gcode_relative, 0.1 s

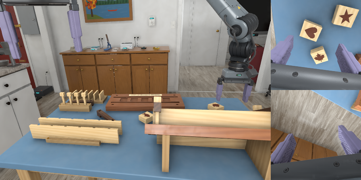R 317 46 1227, 0 0 -100, 0 100 0, 94. L 283 688 949, 0 -3 -100, -61 -79 2, 94. Base. Camera 680 42 1263, -83 41 -37, 46 89 -5

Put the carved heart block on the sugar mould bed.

T2 G91 G1 X2.2 Y2.1 Z-0.2 A0.1 B0.2 C-2.4 S94.0
